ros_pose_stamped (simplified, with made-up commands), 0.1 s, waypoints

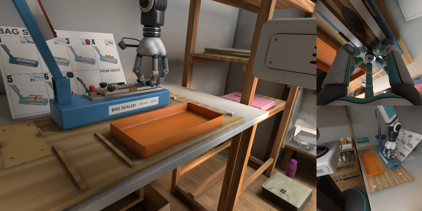R 579 82 113, 0 0 -100, -3 -100 0, 35, tips 0 -26 147, 25 -8 147, 15 20 146, -15 21 146, -25 -8 147. Base. Camera 34 494 264, 72 -61 -33, -63 -78 6
pose: {position: {x: 0.5792, y: 0.0817, z: 0.1132}, orientation: {x: 1.000, y: -0.015, z: -0.001, w: 0.001}}
gripper: {position: 0.0354}
thumb: {thumb_x: 0.0000, thumb_y: -0.0260, thumb_z: 0.1469}
index: {index_x: 0.0247, index_y: -0.0075, index_z: 0.1466}
middle: {middle_x: 0.0145, middle_y: 0.0204, middle_z: 0.1460}
ring: {ring_x: -0.0154, ring_y: 0.0209, ring_z: 0.1463}
little: {little_x: -0.0245, little_y: -0.0077, little_z: 0.1466}
base: {forward: 0.0000, left: 0.0000, turn_left: 0.000}

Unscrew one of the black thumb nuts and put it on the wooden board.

pose: {position: {x: 0.5793, y: 0.0819, z: 0.1133}, orientation: {x: 0.969, y: -0.248, z: -0.001, w: 0.001}}
gripper: {position: 0.0347}
index: {index_x: 0.0240, index_y: -0.0073, index_z: 0.1458}
middle: {middle_x: 0.0143, middle_y: 0.0201, middle_z: 0.1460}
ring: {ring_x: -0.0143, ring_y: 0.0203, ring_z: 0.1460}
little: {little_x: -0.0244, little_y: -0.0078, little_z: 0.1467}
base: {forward: -0.0001, left: 0.0002, turn_left: 0.000}
